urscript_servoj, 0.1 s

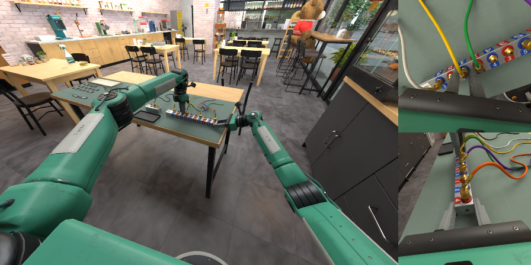R joints 57 4 -36 57 -91 65 -61, 767 90 20, 12 92 -38, 99 -13 0, 35. L joints 92 25 -90 43 -89 92 -27, 802 309 50, 0 0 -100, -70 -71 0, 18. Torso joints 476. Camera 139 23 474, 74 20 -64, 26 -97 0
servoj([0.9920, 0.0639, -0.6331, 0.9908, -1.5883, 1.1265, -1.0571]) # right
rq_move(174) # right
servoj([1.6110, 0.4423, -1.5708, 0.7552, -1.5590, 1.6074, -0.4684]) # left
rq_move(213) # left
set_torso([0.476])

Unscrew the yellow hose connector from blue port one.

servoj([0.9938, 0.0626, -0.6332, 0.9865, -1.5862, 1.1303, -1.0609]) # right
rq_move(198) # right
servoj([1.6096, 0.4426, -1.5686, 0.7547, -1.5584, 1.6087, -0.3560]) # left
rq_move(229) # left
